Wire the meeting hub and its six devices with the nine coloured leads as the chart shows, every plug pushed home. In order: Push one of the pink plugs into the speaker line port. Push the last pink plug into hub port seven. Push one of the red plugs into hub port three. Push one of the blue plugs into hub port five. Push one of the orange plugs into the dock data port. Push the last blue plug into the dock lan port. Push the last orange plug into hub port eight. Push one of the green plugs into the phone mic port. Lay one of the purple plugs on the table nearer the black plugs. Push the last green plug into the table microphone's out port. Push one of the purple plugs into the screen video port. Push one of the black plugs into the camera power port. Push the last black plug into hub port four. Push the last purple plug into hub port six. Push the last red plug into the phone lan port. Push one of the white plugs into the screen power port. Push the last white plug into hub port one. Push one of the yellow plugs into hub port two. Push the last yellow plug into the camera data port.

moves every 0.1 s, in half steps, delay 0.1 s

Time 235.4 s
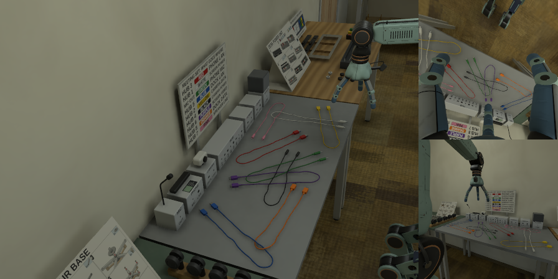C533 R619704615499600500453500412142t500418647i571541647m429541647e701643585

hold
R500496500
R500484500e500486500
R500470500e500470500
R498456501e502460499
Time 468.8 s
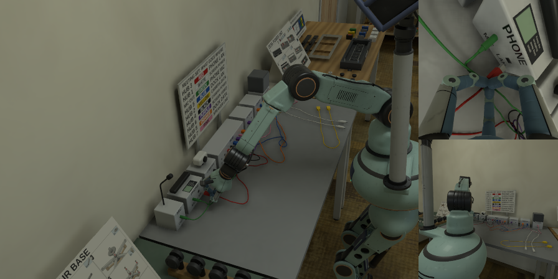C533 R474783582455586525507475597000t500492633i506504630m493507634e560667581

R489498500496498506500
R490498502
R491500504
R491500504
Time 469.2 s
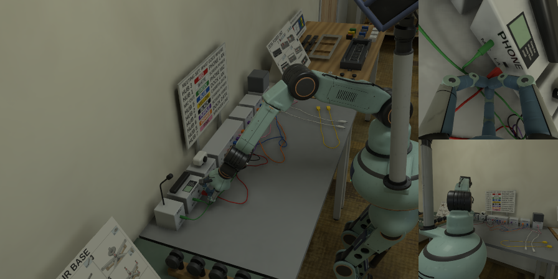C533 R472783582452585523507477597000t500492633i506504630m493507634e560667582

R489500504
hold
R497500503
Rt500510493i493496495m512491490
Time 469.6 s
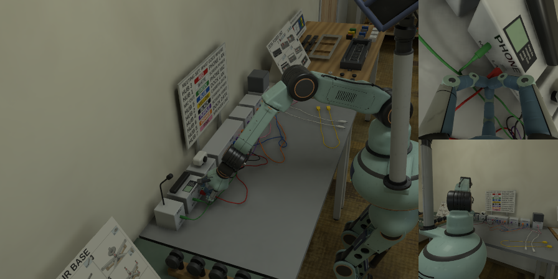C533 R471782582452585523507477597000t500492633i506504630m493506634e560668582

Rt500511492i492495494m513490488
Ri491494493m515489487
R494500502
R491500504t500512491
R489500506
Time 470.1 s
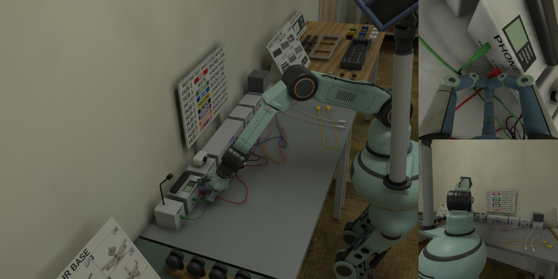C533 R470782583452585523507477597000t500492633i506504630m493506634e559668582

R489500506
R488500507
R486500507
R486500507
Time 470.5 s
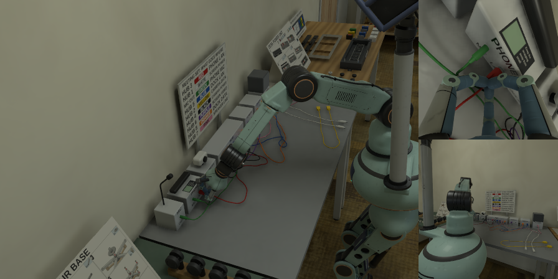C533 R469782583452585523506477597000t500492633i506503630m493506634e559669582

R485500506
R483500506
R498502501500500500500
hold
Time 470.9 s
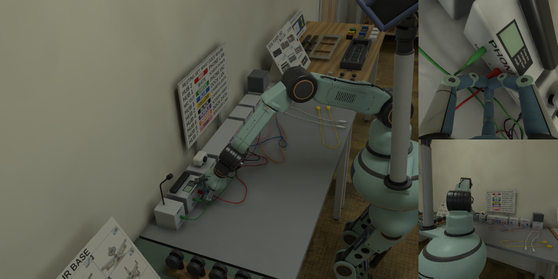C533 R468782584453585523506477597000t500492633i505503630m492506634e559669582

hold
hold
hold
hold
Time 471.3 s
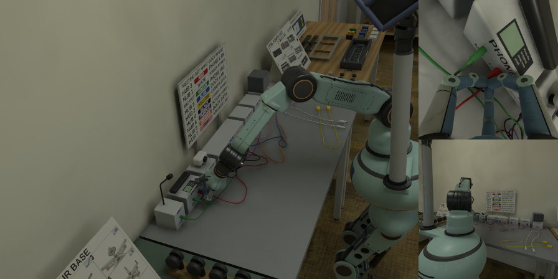C533 R468782583453585523507477597000t500492634i506503630m493506634e559669582

hold
R500500500
R502500499
Rt500511492i493496494m513490488
Rt500509494i494497496m511491491
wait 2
Rt500508494i495497496m510492491
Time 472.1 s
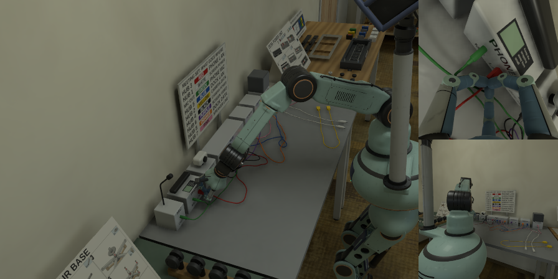C533 R469782583453585523507477597001t500492633i506504630m493506634e559669582

Rt500501496i500500499m503496495
Rt500494499i506503502m496500498
Rt500492499i508504502m493502498
Rt500492500i507505503m493502499
Rt500496500i506504502
Rt500499500i505503503m498501501
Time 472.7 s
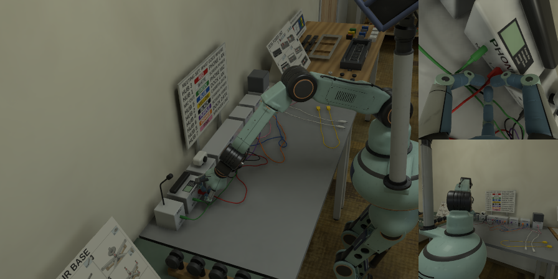C533 R469782583453585523507477597016t500483632i513508632m486508632e559669582

hold
R502496499t500496500i508504501m496502500
R506490498i508504501m496502500
R515482501i508504501m497502500
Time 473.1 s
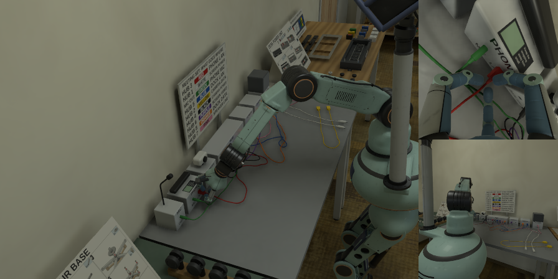C533 R469781583452585523507477597023t500480632i517510632m483509632e560668582

R529478504500498496500
R543476512504494492500i500501500
R556480524507486491500i497499499
R566484535513476489500i496498499
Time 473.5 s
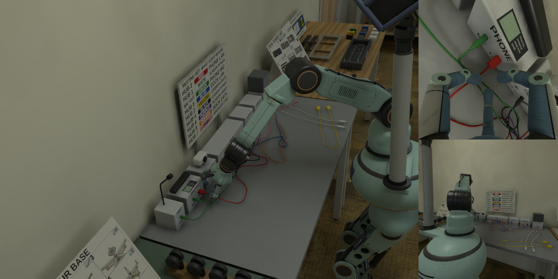C533 R478777586455586523500474597028t500479632i521512633m482510632e564659584

R574488543516466485500
R577490550517458483500
R579494556519454482500
R579496558519452482500
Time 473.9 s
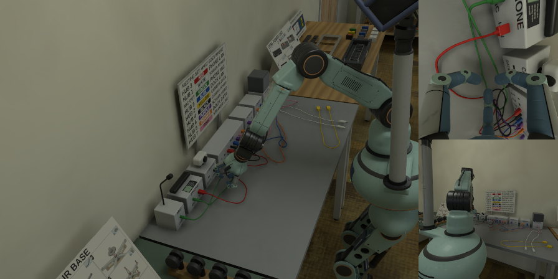C533 R494774596457588521469464588026t500479632i518511632m482510632e570649591

R582498559516452481500
R583498563515452482500
R584498565515452482500
R585500568510456481500
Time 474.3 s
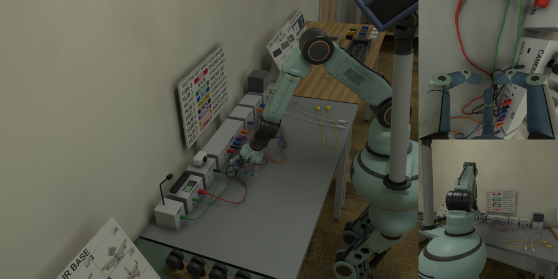C533 R512774609462591517436460566025t500479632i518511632m482510632e578641600

R589502571504464483500
R595502576501474485500
R595504577497484486500
R589504571495492487500
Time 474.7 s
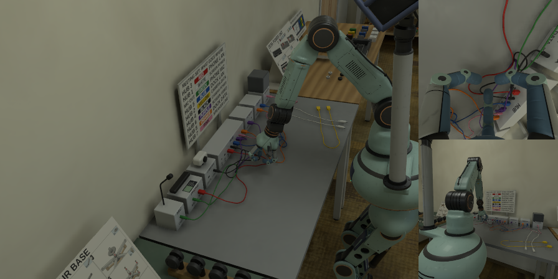C533 R531773625469594511419468550025t500479632i518510632m482510632e586635611

R561506548496498491500
R524506519
hold
hold
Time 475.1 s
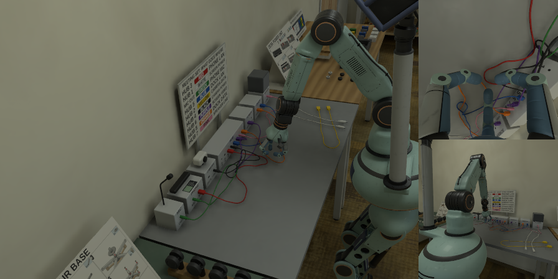C533 R539774631473596509418472549025t500479632i518510632m482510632e588634615

hold
hold
R506500504497496499500
R512500510497492499500
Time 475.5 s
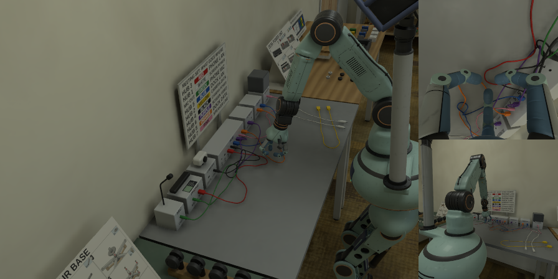C533 R540774632473596508417472548025t500479632i518510632m482510632e589634615

R526500522497490497500
R535500532497486497500
R545500541496480495500
R557502549496474495500
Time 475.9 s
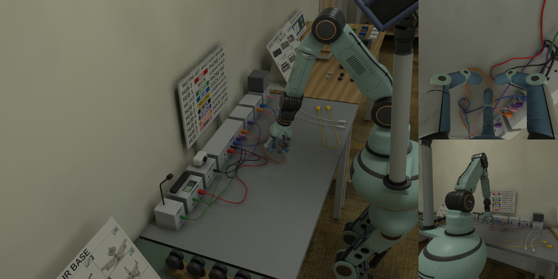C533 R547774638475597503411476540025t500479632i518510632m482510632e592633621

R567502558498464494500
R573502564502456493500
R581504568502452493500
R584506569501450491500
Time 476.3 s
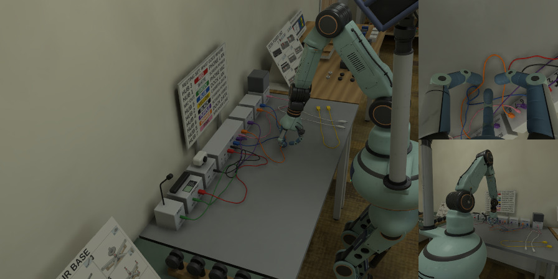C533 R563774651479598496403480510025t500479632i518510632m482510632e599633631

R585506573501448491500
R584506575501448491500
R586506575499448492500
R585508573499448492500
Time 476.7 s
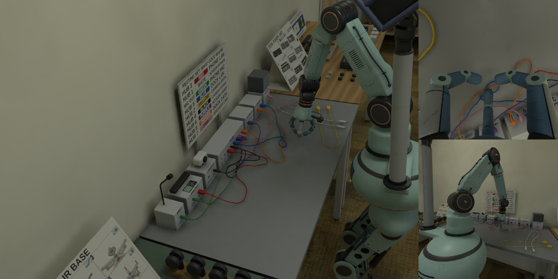C533 R581775667488599489405485472025t500479632i518510632m482510632e607635642

R583508574499446492500
R578508571499446492500
R577510567498444490500
R574510566498444488500
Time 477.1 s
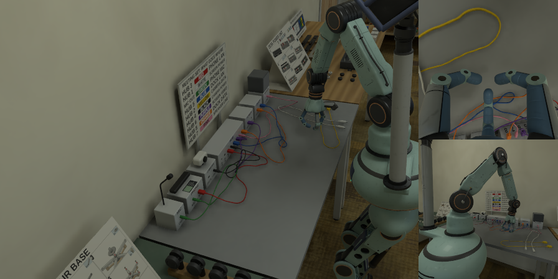C533 R600777682498599485424489437025t500479632i518510632m482510632e613639652

R571512563496444489500
R565512559493442488500
R559514555493442486500
R556516552493442486500
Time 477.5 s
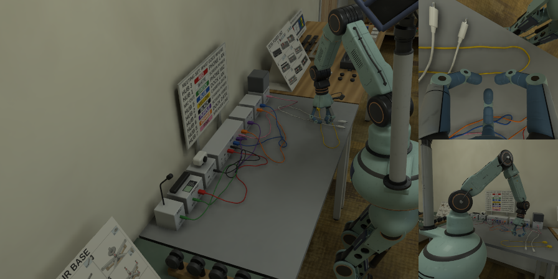C533 R615779695514597482456490411025t500479632i518510632m482510632e617646660

R548518542491448486500
R538518533489454487500
R529518526489460487500
R522518518491468488500
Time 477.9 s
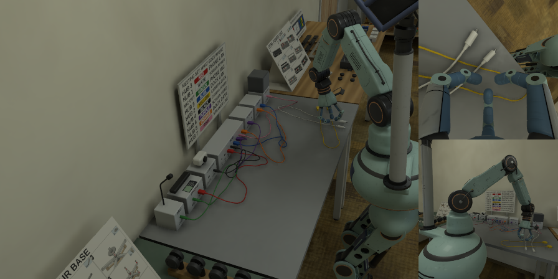C533 R625783702529594481488484402025t500479632i518510632m482510632e617653666

R515518511493476492500
R512520504493484494500
R507516502
R504510499
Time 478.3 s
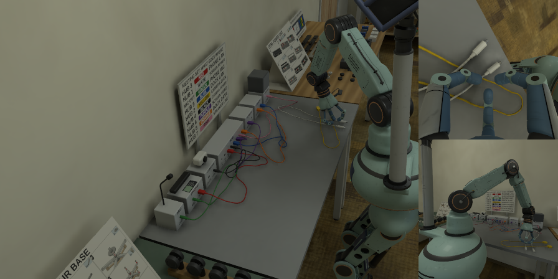C533 R628787703536591481499480402025t500479632i518510632m482510632e615657669

R502502499500500500500
hold
hold
R504504500
R510508498t500502499i496498498m504498498
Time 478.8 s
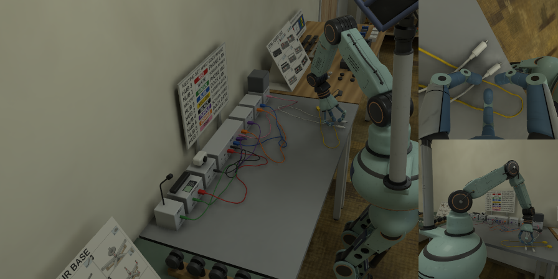C533 R628787703536591481500480402025t500479632i518510632m482510632e616658669

R518512496500498500500t500499500i500499500m500499500
R520514497t500503498i495497497m505497497
R518514497t500499501i501500501m499500501
R514512497t500503499i496498498m504498498
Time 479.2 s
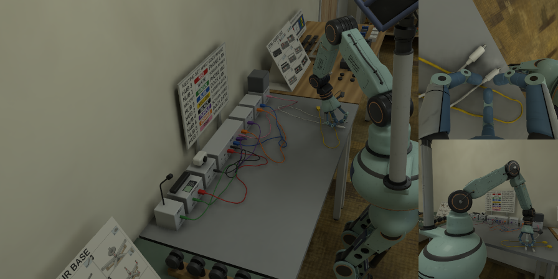C533 R632790703536591481500479402020t500481631i515508631m485508631e617659670

R506510500t500506497i493496496m507496496
Rt500500501i502501502m498501502
R496502501t500498502m496502503
R494502500m495503503
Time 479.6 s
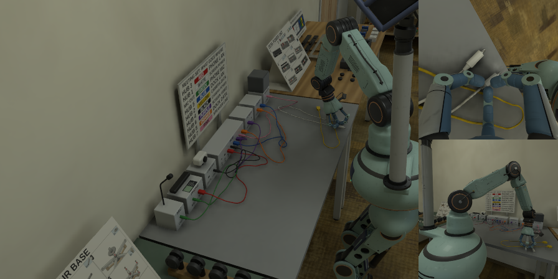C533 R633792703536591481500479402015t500483631i513507630m487507630e617660671

R494506500m497502502
R496508500t500506500i496498500m504498500
R498508501t500506500m504498500
R500506500t500505500m504497500
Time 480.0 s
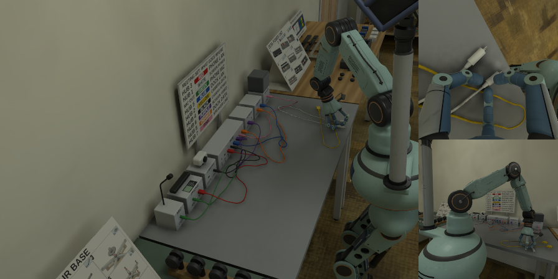C533 R632793703536591481500480402018t500484633i516509633m486509632e617661671

Rt500504500i495498500m504497500
R500508500t500504500i496498500m504497500
Rt500504500i496498501m504497500
Rt500504500i496498501m500499500
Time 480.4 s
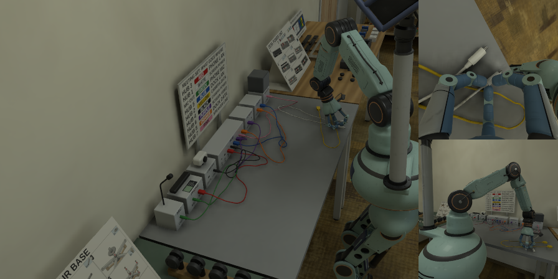C533 R631793703536591481500480402010t500490633i513508632m490507633e617661671

Rt500499500
R502510499t500502498i498499499m504497497
Rt500506496i494496497m509494494
R500506500t500510493i490494493m514491489
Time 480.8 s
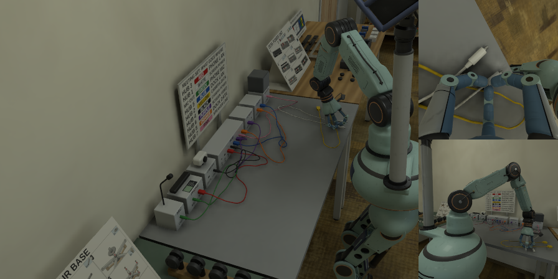C533 R631793703536591481500480402007t500490633i511507630m490507633e617661671

R502498499t500511493i489493493m514490489
R504492499i492495495m513490489
R502482499t500507496i497498500m509492493
R500478500i497498499
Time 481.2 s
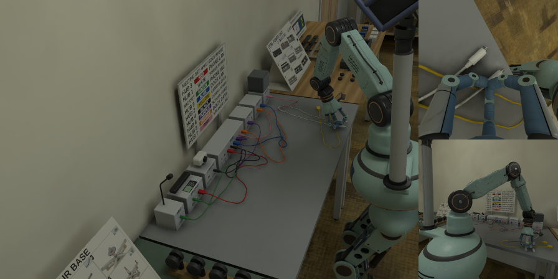C533 R632791703536591481500480402001t500492632i506504628m492507633e617659671

R498478501m510492492
R500480500t500508495i496497498
R500480500
R500484500
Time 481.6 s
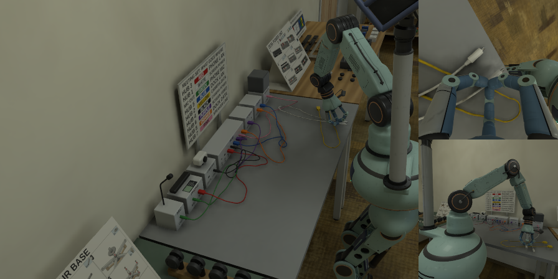C533 R632786703536591481500480402001t500492633i506504629m492507634e617656669

R500490500
R500494500
hold
hold
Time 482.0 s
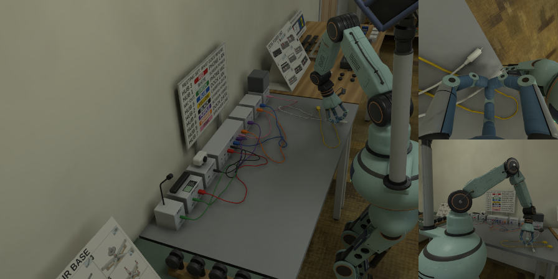C533 R632785703536591481500480402001t500492633i506504629m492507634e618655668

hold
R500492500
R500482500503500501500
R498468501507506502500
R496460500510512503500
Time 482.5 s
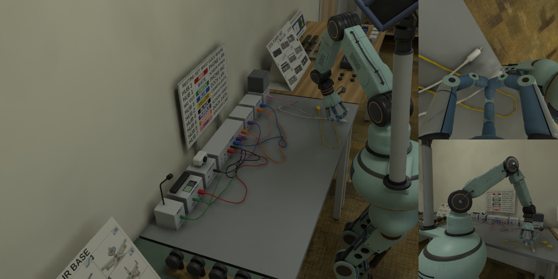C533 R631781703535592483499482402001t500492633i506504629m492507634e618652666

R492456501513522506500
R487458500515530507500
R479460501516538509500
R473464502519544510500
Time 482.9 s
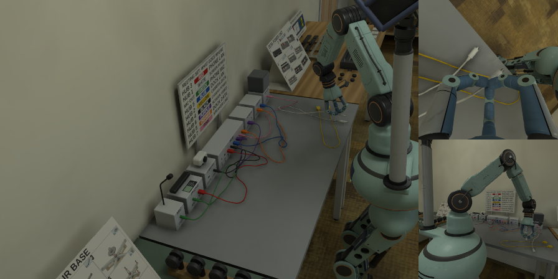C533 R628772703527595487479492403001t500492633i506504629m492507634e621643660

R465468504519548512500
R462472506518552515500
R458476507516552515500
R455478506514552514500
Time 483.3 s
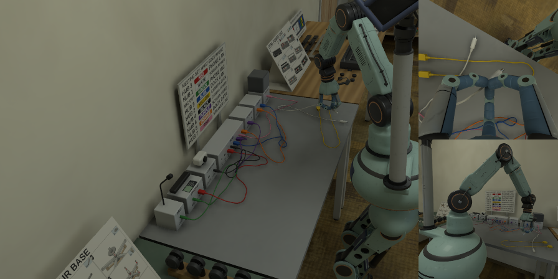C533 R620766704513599493444501417001t500492633i506504629m492507634e622638654

R451482506510552515500
R446484505511554517500
R445488506508554516500t500509494i495497497m511491491
R445490508506552517500t500510493i494496496m512490489
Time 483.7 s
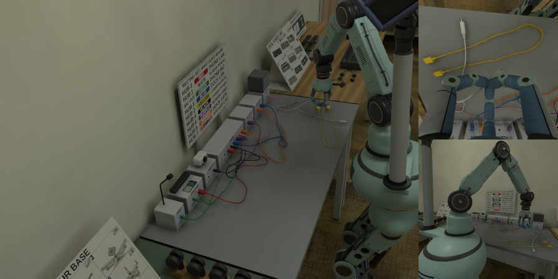C533 R608762706500600498416499445001t500492633i506504629m492507634e621635651

R441492509504554518500t500509494i495497497m511491491
R441496507503552518500t500510493i494496496m513490489
R439498508501552519500t500511492i492495495m514489488
R437498509500554517500i492495494m515489487
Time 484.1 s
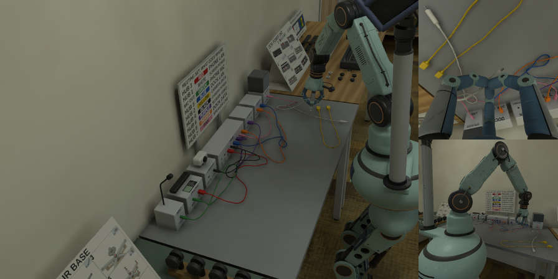C533 R595761708487599503402488482001t500492634i506504629m493507634e619635650

R435500509498554518500t500512491
R435502509496552518500i491495493
R435506509494552519500
R435508509494552519500
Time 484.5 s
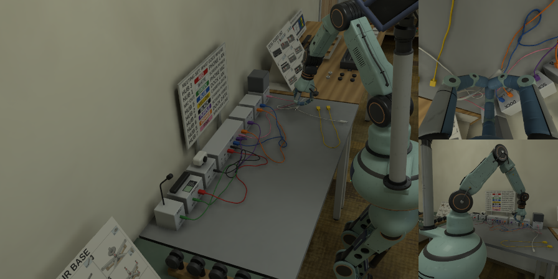C533 R580761710476597507406475522001t500493634i506504629m493507634e615637650

R435510509492552518500
R437510509490552519500
R435514509488552519500
R438514511487552518500
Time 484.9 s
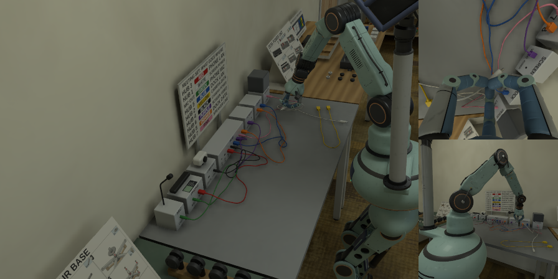C533 R566764712467594511426467558001t500493634i506504629m493507634e610641652

R437518509487552518500
R441520509487550518500
R443522508485550518500
R446524510485548516500
